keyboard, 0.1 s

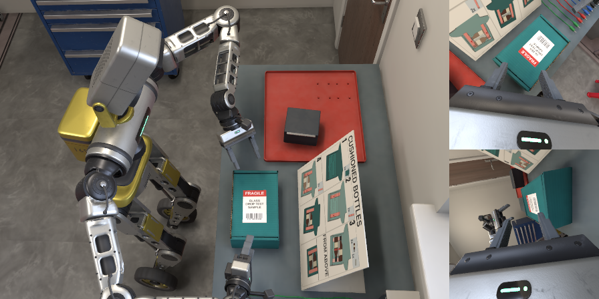R -20 1277 444, 25 30 92, -1 95 -31, 55. L -21 1265 726, 32 75 -58, -88 0 -48, 66. Base. Camera 1438, -6 85 52, 100 7 0

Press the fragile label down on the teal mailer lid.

L> a2 r5 w17 k1
